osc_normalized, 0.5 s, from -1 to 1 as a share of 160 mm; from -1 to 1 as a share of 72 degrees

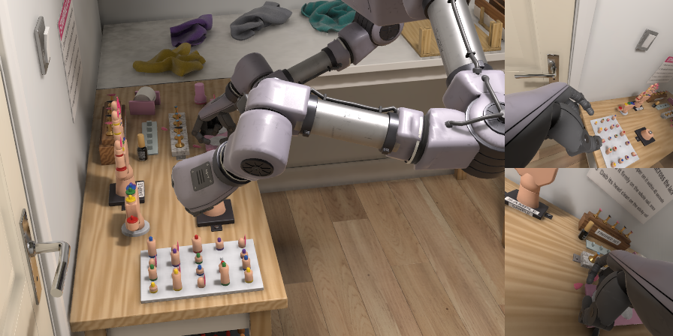R 262 -387 22, 0 0 -100, 82 -57 0, 11, tips 16 28 108, 22 64 109, 5 43 74, -11 40 66, -27 37 60. L 440 312 310, -29 -67 -69, -96 25 16, 24, tips 15 -20 125, 23 -73 125, 5 -43 74, -11 -40 66, -27 -38 59. Base. Camera 675 1431 949, -24 -85 -47, -96 29 -5

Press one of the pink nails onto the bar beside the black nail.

[0.055, 0.005, -0.037, 0.000, 0.000, 0.174, 0.77, 0.000, 0.000, 0.000, 0.000, 0.000, 0.000, 0.000, 0.000, 0.000, 0.000, 0.000, 0.000, 0.000, 0.000, 0.000, 0.000, 0.000, 0.000, 0.000, 0.000, 0.000, 0.51, 0.000, 0.000, 0.000, 0.000, 0.000, 0.000, 0.000, 0.000, 0.000, 0.000, 0.000, 0.000, 0.000, 0.000, 0.000, 0.000, 0.000, 0.000]
